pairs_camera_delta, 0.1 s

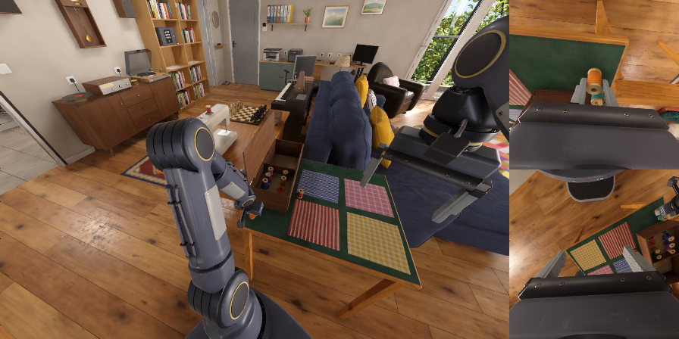R 275 50 323, 0 76 65, -72 -45 53, 110. L -12 195 773, 12 50 86, -94 -22 26, 27. Base. Head 44 40. Camera 686, 0 -76 -65

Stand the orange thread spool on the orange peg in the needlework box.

R: position x=+0 y=+0 z=+0 rotation rx=+0.1 ry=+0.0 rz=+0.0 | L: position x=+0 y=+0 z=+0 rotation rx=-0.2 ry=+0.0 rz=+0.0 grip=-6
